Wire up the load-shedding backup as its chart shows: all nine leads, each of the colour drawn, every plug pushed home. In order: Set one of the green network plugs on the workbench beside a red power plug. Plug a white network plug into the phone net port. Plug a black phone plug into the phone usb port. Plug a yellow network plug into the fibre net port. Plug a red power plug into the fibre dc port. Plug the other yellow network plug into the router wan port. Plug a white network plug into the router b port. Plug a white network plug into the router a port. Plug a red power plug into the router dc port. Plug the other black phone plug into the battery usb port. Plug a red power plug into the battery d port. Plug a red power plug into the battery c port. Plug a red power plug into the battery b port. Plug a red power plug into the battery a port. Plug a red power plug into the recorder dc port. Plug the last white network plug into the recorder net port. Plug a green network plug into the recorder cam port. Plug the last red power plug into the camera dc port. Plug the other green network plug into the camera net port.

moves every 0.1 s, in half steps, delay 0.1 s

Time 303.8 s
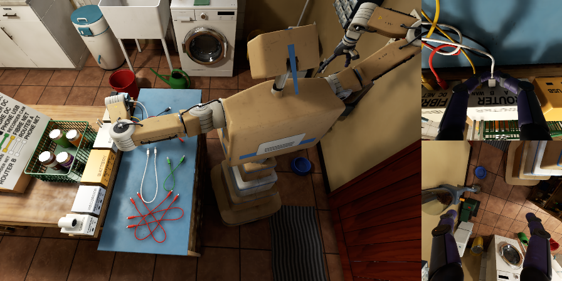C561 R650702462500600500403500476126t500426646i500574647e677624414 L378754398471596502494500400002t500510645i500492645e417671351

L492496501t500499500i500502500
L489498498i500501500
L488498495t500500501i500500501
L488496495
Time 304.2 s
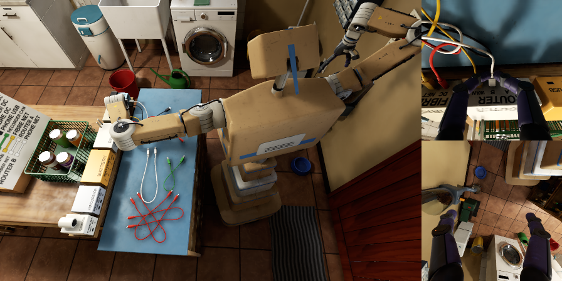C561 R650703462500600500403500476126t500426646i500574647e677624414 L377754398471596502494500400002t500511645i500492645e417671351

L487494497
L487494499t500499500
L487496499
L487498499
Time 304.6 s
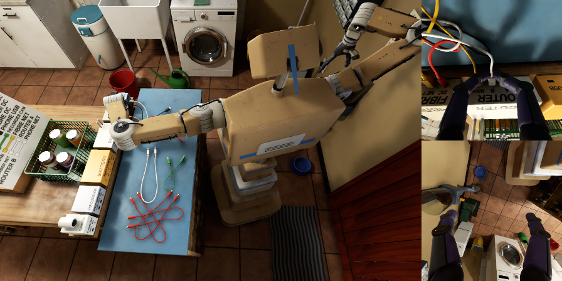C561 R650703462500600500403500476126t500426646i500574647e677624414 L377754399471596502494500400003t500511646i500491646e417671352

hold
L500498497500500500500
hold
hold
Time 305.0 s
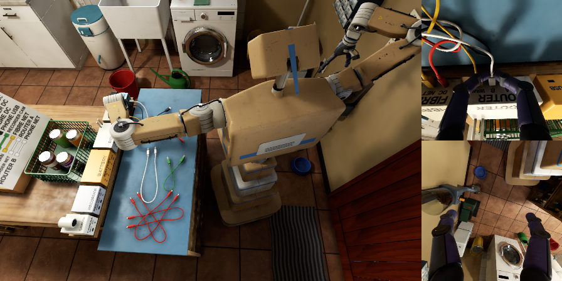C561 R650703462500600500403500476126t500426646i500574647e677624414 L377754399472596501493500400003t500511646i500491646e417671352

hold
L500498497
hold
Li500501500
Lt500500499i500499500
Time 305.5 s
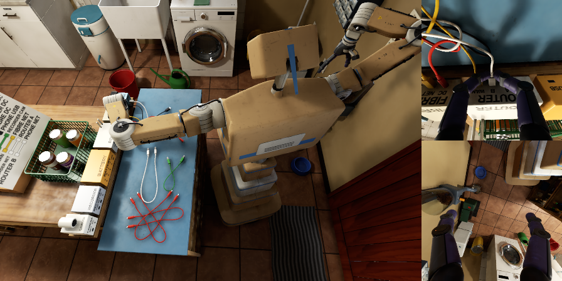C561 R650702462500600500403500476126t500426646i500574647e677624414 L376754399472596501493500400003t500511646i500491647e417671352

L501498498t500502500i500497500
L504494498t500504500i500496500
L508488497t500504500i500496500
L517472496
L527458497t500504500i500495500
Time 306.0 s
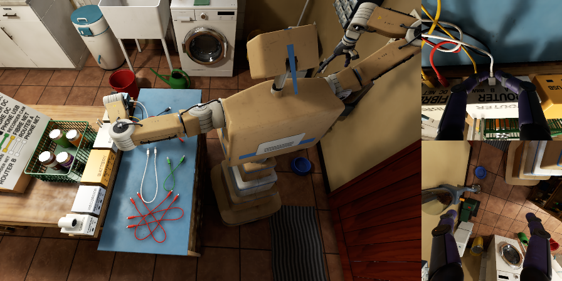C561 R650702462500600500403500476126t500426646i500574647e677624414 L377753398472596501494499400011t500515646i500487646e417671351

L549444495500502500500
L567438487500508500500t500504500i500495500e514456472
L563448465499530504500i500497500e532418443
L551464441498556506500e554402423
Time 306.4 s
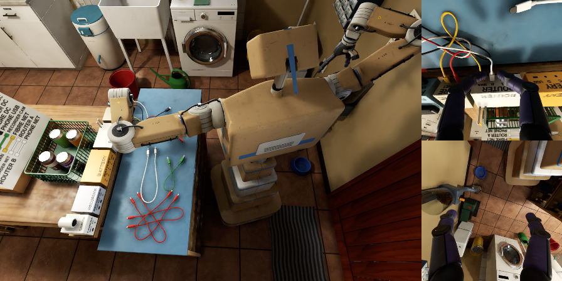C561 R650702462500600500403500476126t500426646i500574647e677624414 L388741396470595503488500401020t500519646i500482646e419666346

L537478431499570507500e572420406
L526488427499576507500
L522496429500578506500
L524504436502576504500
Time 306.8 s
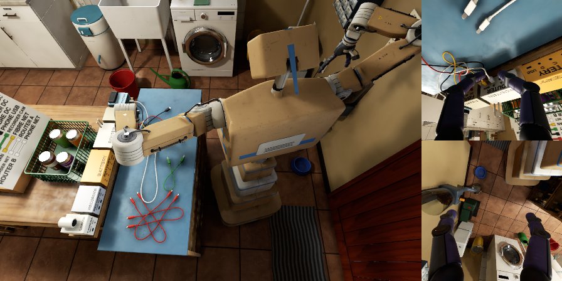C561 R650702462500600500403500476126t500426646i500574647e677624414 L395738383470594517442496419022t500520646i500481646e432650328

L533518447501576498500
L541532456498574493500
L542540468497566492500
L535542478495554493500
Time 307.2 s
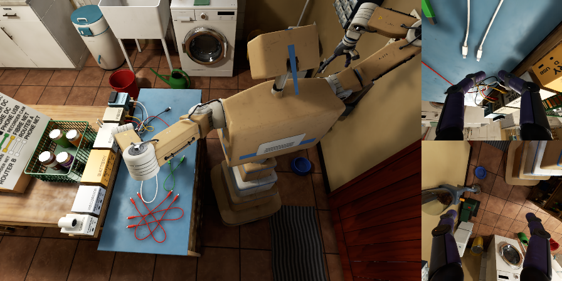C561 R650702462500600500403500476126t500426646i500574647e677624414 L402743372485594530408497461022t500520646i500481646e444649316

L527534484495540493500
L519522487495528496500
L511508494497514497500
L504500498
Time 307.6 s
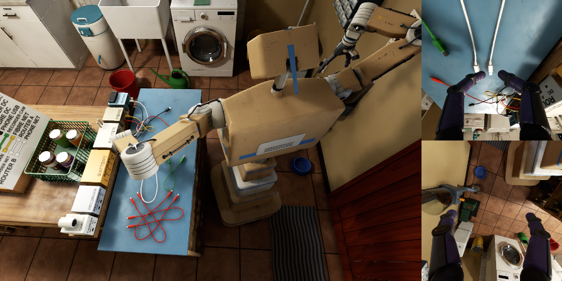C561 R650702462500600500403500476126t500426646i500574647e677624414 L408750369496595530401500488022t500520646i500481646e443650316

hold
hold
L501512508499500507500e497516497
L501530520499502513500t500499500i500501500
L501546530498502517500
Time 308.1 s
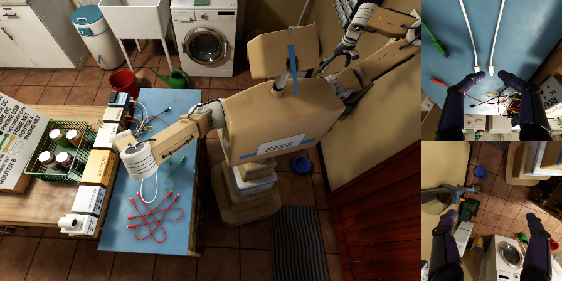C561 R650702462500600500403500476126t500426646i500574647e677624414 L408751370495596529401499488022t500520646i500481646e442651317

L501554533498500520500
L500550524498500514500
L501536514499500507500t500499500
L502518504t500495499i500507498
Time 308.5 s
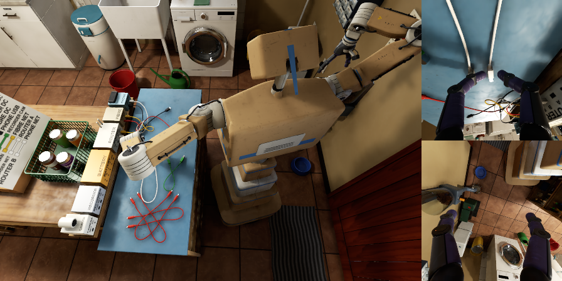C561 R650702462500600500403500476126t500426646i500574647e677625414 L408762376485595528401487489020t500519646i500482646e437659319

Lt500497500i500503500
Lt500495499i500505499
Lt500490496i500513495
Lt500483492i500522489
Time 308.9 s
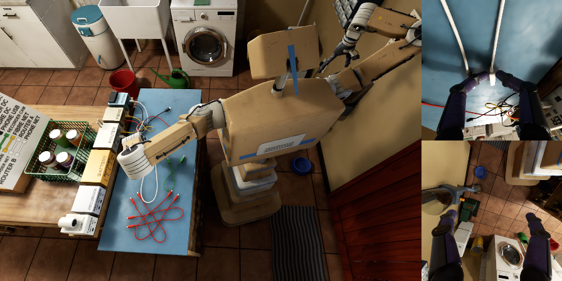C561 R650702462500600500403500476126t500426646i500574647e677625414 L408764377484595528402486489011t500515646i500488645e436660320

Lt500486493i500520490
Lt500492497i500512495
Lt500495498i500509497
hold
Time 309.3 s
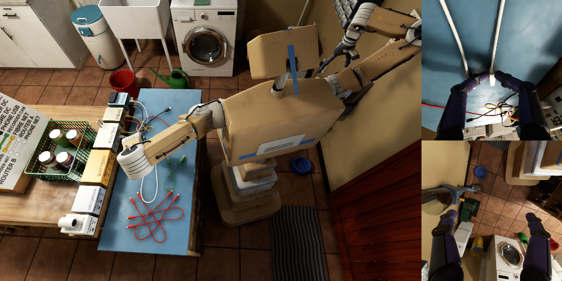C561 R650702462500600500403500476126t500426646i500574647e677625414 L408765377484595528402486489007t500513644i500489644e436660320

Lt500494498i500509497
hold
hold
hold
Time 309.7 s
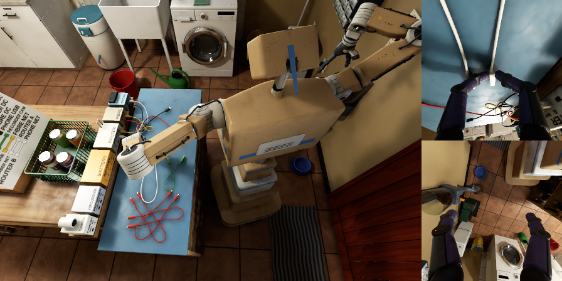C561 R650702462500600500403500476126t500426646i500574647e677625414 L408764377484595528402486489008t500513645i500489645e436660320

L501500498
hold
hold
L500482500t500490496i500514494
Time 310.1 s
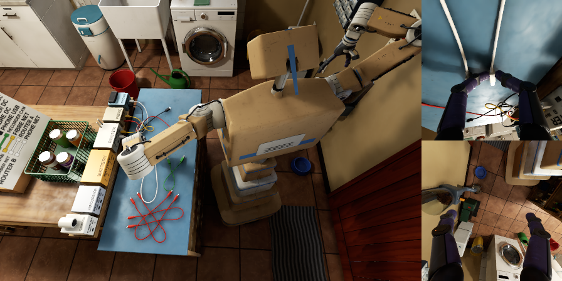C561 R650702462500600500403500476126t500426646i500574647e677625414 L408764377484595528402486489007t500513645i500489645e436660320

L500466500500496500500t500484493i500522489
L495452503500482497500t500490496i500514494
L492448506499464492500
L488458511501446487500t500490496i500515493e491490513
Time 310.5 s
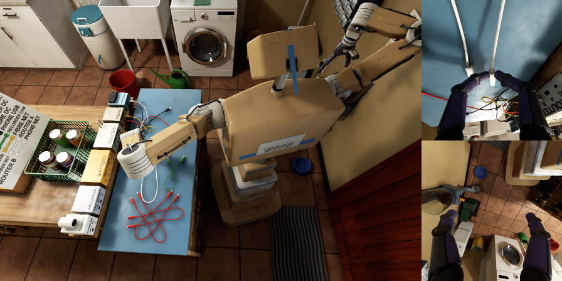C561 R650702462500600500403500476126t500426646i500574647e677625414 L407757377483595526403488480007t500513645i500489645e437657319

L484470515502432486500t500487494i500519490e483500517
L480476517505426486500t500485493i500523488
L481476515506424487500t500482491i500526486
L482476514508426488500t500480490i500528484
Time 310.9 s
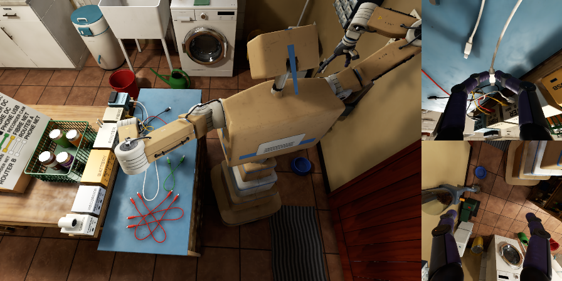C561 R650702462500600500403500476126t500426646i500574647e677624414 L403751380481596520424498435006t500512645i500490645e435655323

L484478512511428488500t500478488i500531481
L482478514518426486500
L480480514525430487500t500478488e505512488
L479484511540444485500i500532481e527524460
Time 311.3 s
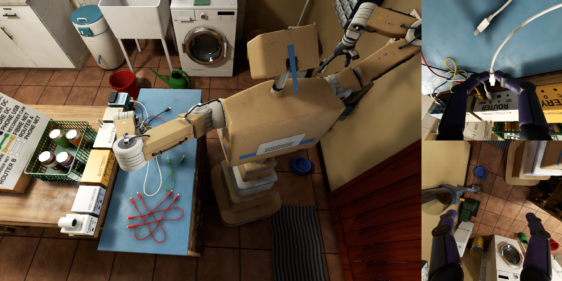C561 R650702462500600500403500476126t500426646i500574647e677624414 L399747383481596519468512406005t500512645i500490645e432656325

L479490508556456485500
L480498504569472486500
L480506504574484488500
L480510504576492492500
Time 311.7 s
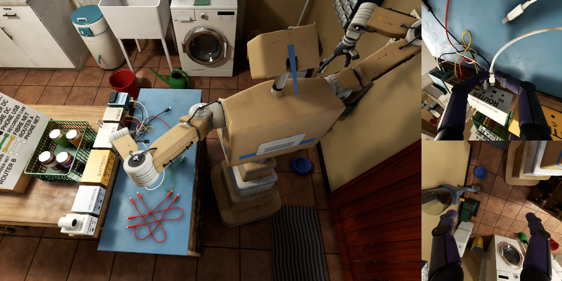C561 R650702462500600500403500476126t500426646i500574647e677624414 L394745386482584551499552415005t500512645i500490645e440663315

L480512504578494494500
L478516504575494494500
L475522504568494496500
L468530504559494496500
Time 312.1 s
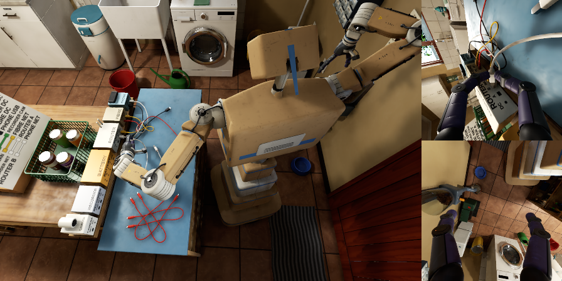C561 R650702462500600500403500476126t500426646i500574647e677624414 L389748388482547587507588454005t500512645i500490645e449684308

L463532502548494497500
L469528502535496499500
L476520503525496498500t500483492i500525486
L489510501514496499500t500490496i500517492
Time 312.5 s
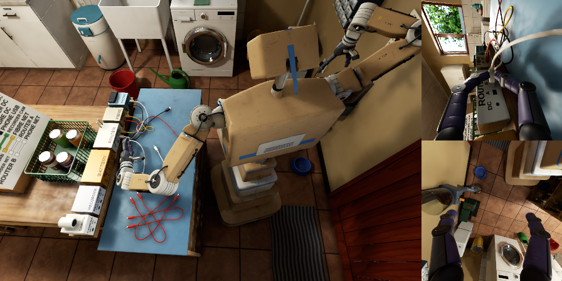C561 R650702462500600500403500476126t500426646i500574647e677624414 L382754389480516597510598485005t500512645i500490645e448705316

Lt500491497i500514494
L501498498
hold
hold
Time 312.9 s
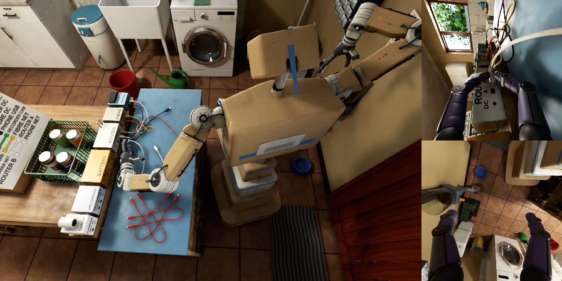C561 R650702462500600500403500476126t500426646i500574647e677624414 L381754389479513597510599489007t500513646i500490645e447708319

L495498496500496500500
L494498492501490498500
L494496492503490500500
L493498496502494501500
L490498499
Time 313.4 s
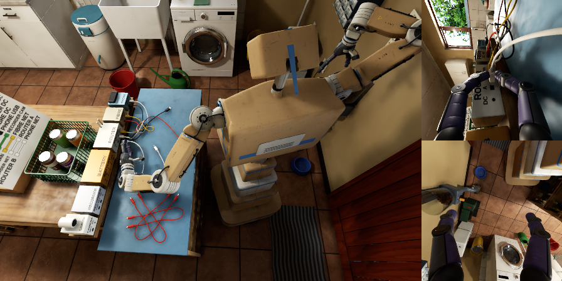C561 R650702462500600500403500476126t500426646i500574647e677624414 L380754388474512596511599491007t500513646i500490645e449710319

L489500501500500503500
L490500502502500504500
L492500501
L494498500500500503500
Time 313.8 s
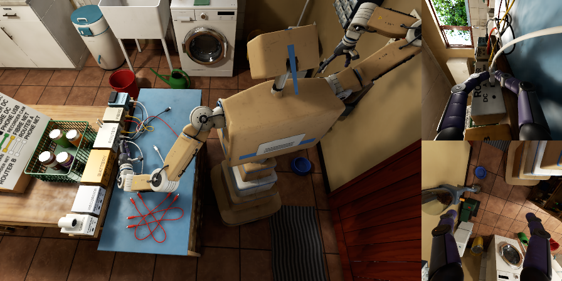C561 R650702462500600500403500476126t500426646i500574647e677624414 L377755388473511596509599491007t500513646i500490645e448710321

L494498500500500503500
L494498500500498503500
L494500500500498503500
L496500499499500504500
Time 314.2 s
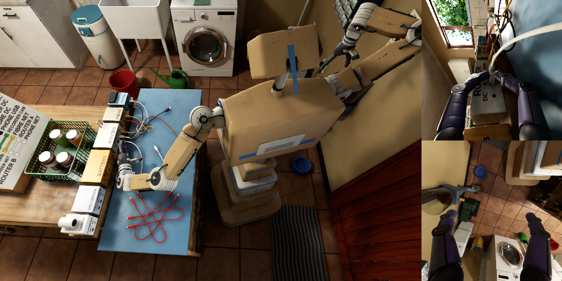C561 R650702462500600500403500476126t500426646i500574647e677624414 L376755389473510596507599492007t500513646i500490645e447711322

L496498499496500505500
L496498502496500505500
L496498502500500503500t500487494i500518491
L493498502503500503500t500485493i500521489
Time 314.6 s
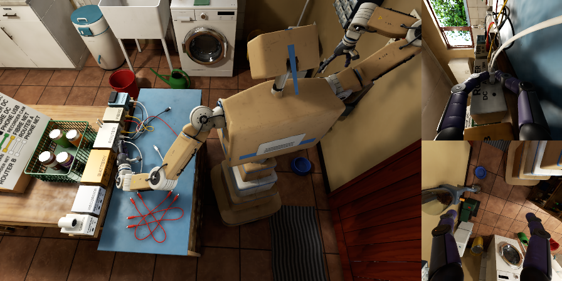C561 R650702462500600500403500476126t500426646i500574647e677624414 L375755389473511596504599490007t500513646i500490645e446711323

L492498501504500501500t500483491i500525486
L492498501t500481490i500528484
L492498501499500502500t500478489i500531482
L492496501496500502500t500478488i500532480
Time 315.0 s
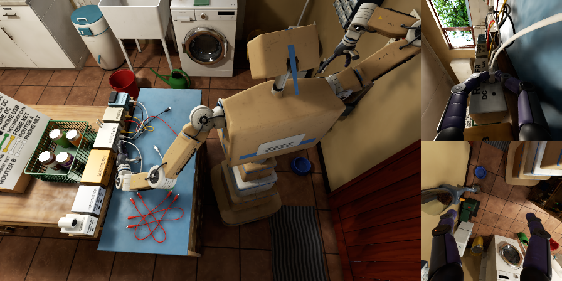C561 R650702462500600500403500476126t500426646i500574647e677624414 L374756389473509596504600492006t500512645i500490645e445712324

L490496502494498500500
L489496504
L487498502
L487498502503500500500
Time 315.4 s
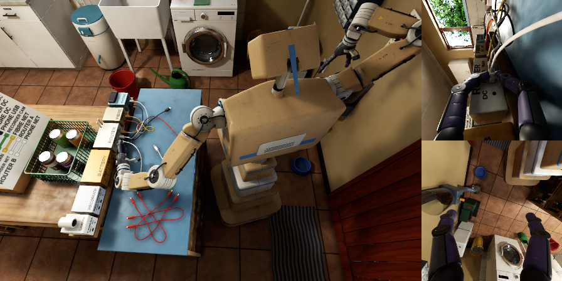C561 R651702462500600500403500476126t500426646i500574647e677624414 L374756389473511596504599489005t500512645i500490644e444711324

L485498502504500501500
L485498502504498501500
hold
hold
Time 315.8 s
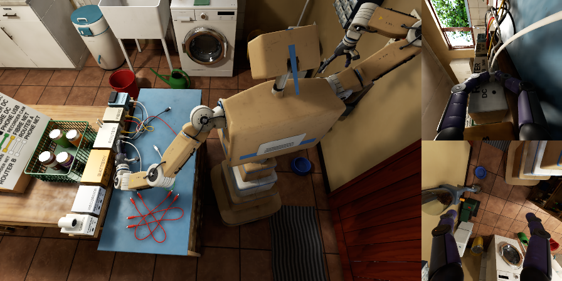C561 R650702462500600500403500476126t500426646i500574647e677624414 L373756389473509596503600492005t500512645i500490644e443712326

L496496502498500499500t500484493i500523488
L499494502495500496500t500495498i500507497
L498494499493500496500t500501500i500499500
L500494497488500495500t500502500i500497500
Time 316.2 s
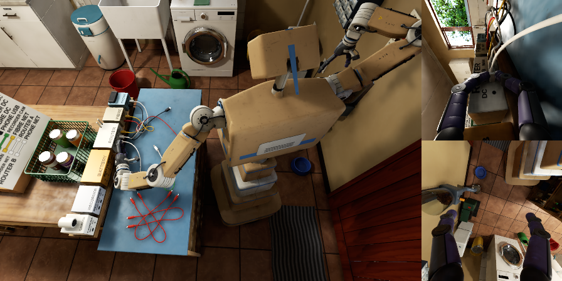C561 R650702462500600500403500476126t500426646i500574647e677624414 L373755389473511596505599490006t500513645i500490645e443711325

L501492490487500497500i500498500
L505490483486502498500
L510486474477502499500t500499499
L514482472470502501500i500499501
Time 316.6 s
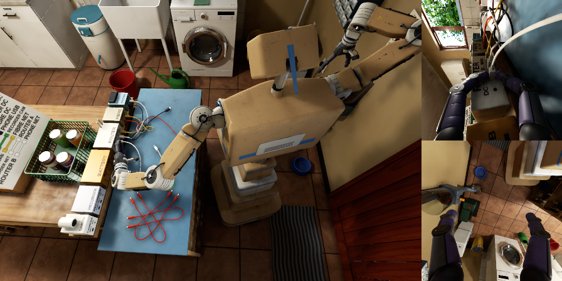C561 R650702462500600500403500476126t500426646i500574647e677624414 L373755387474520594507598481011t500515646i500488645e443706321

L516478479466502505500t500501500i500497501
L514476491467504508500t500502501i500497501
L514474493465504509500t500502501i500497501
L515470495462502510500
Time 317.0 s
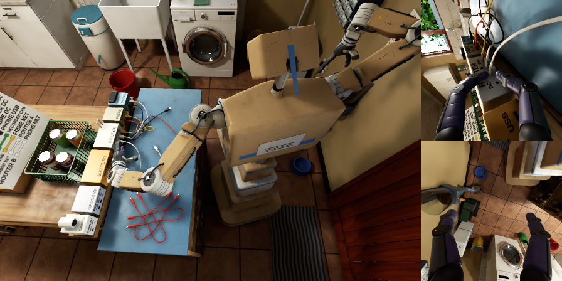C561 R650702462500600500403500476126t500426646i500574647e677624414 L375752382474541587504591458013t500516645i500486646e445693313

L518468495460502510500
L520470496454502510500t500502500i500498500
L521470500444500507500
L523472507435500504500i500498500
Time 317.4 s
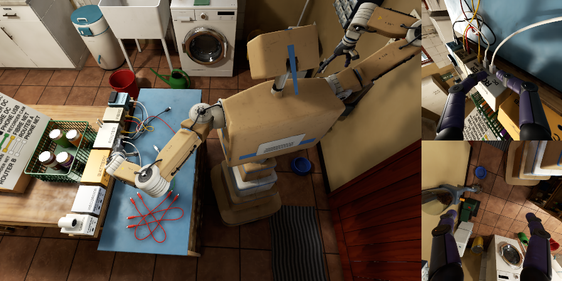C561 R650702462500600500403500476126t500426646i500574647e677624414 L378746381472564571497574433017t500517646i500484646e446676310

L528474511432500502500e454412553
L528476511431500500500t500501500i500499500e442434569
L523478510436500503500e439452579
L519482509448500502500i500499500
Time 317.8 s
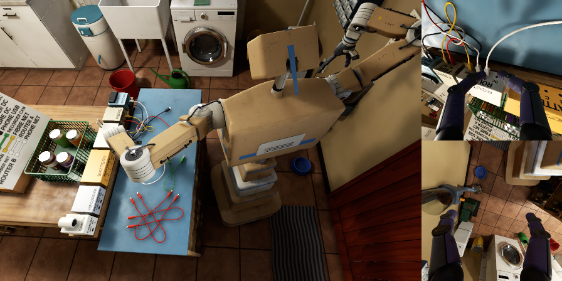C561 R650702462500600500403500476126t500426646i500574647e677624414 L384742381470590532496533406020t500519646i500482646e437657319

L516488506459498501500
L510492504473498500500
L506494500484498500500
hold
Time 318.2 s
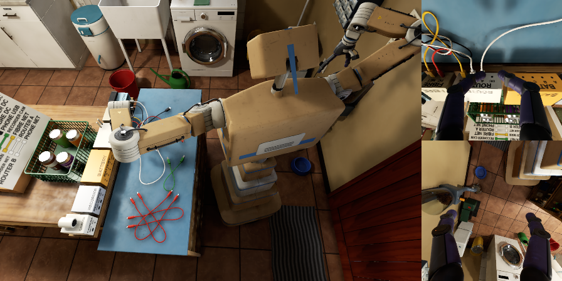C561 R650702462500600500403500476126t500426646i500574647e677624414 L387739382468595504496503400022t500520646i500481646e427654333

hold
hold
hold
hold
Lt500503501i500497501
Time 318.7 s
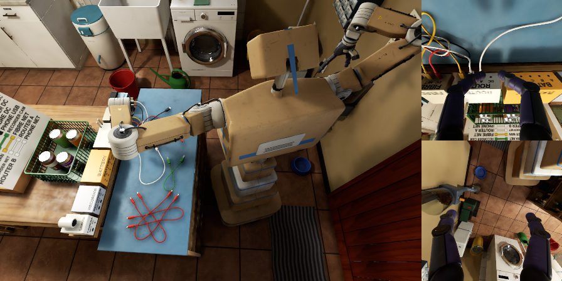C561 R650702462500600500403500476126t500426646i500574647e677624414 L387739382469595501496500400022t500520646i500481646e426654335

Lt500516504i500484504
Lt500535505i500465505
Lt500544501i500453500
Lt500536497i500460496
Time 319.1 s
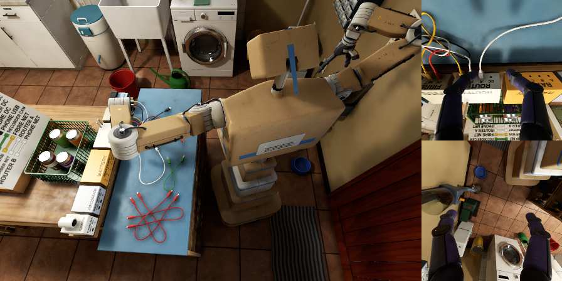C561 R650702462500600500403500476126t500426646i500574647e677624414 L387739382469595501496500400069t500544651i500458652e426654335

Lt500521496
Lt500512496
hold
hold
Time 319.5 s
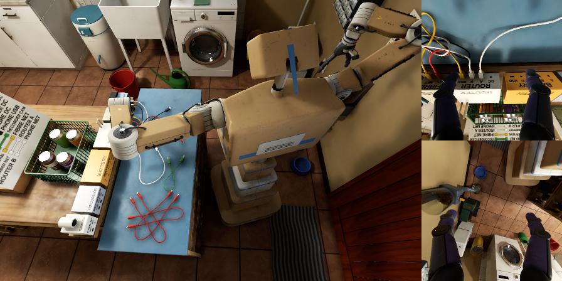C561 R650702462500600500403500476126t500426646i500574647e677624414 L387739382469595501496500400126t500574647i500427647e426654335

L506500490502506501500t500488500i500511500
L516504479503514505500t500486500
L525508469503518508500t500488500i500511500
L529510464505520510500t500492499i500510499
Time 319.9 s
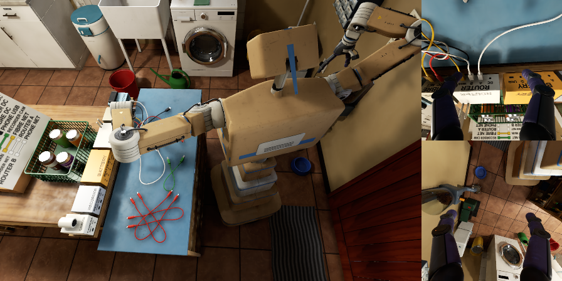C561 R650702462500600500403500476126t500426646i500574647e677624414 L389740379466594505490501401110t500563646i500437647e429653332

L533512457506526511500t500494500i500510499
L538516448509532514500t500494500i500510500
L546520439511536515500t500494500i500512500
L550522440512538513500t500493500i500512496e611520413
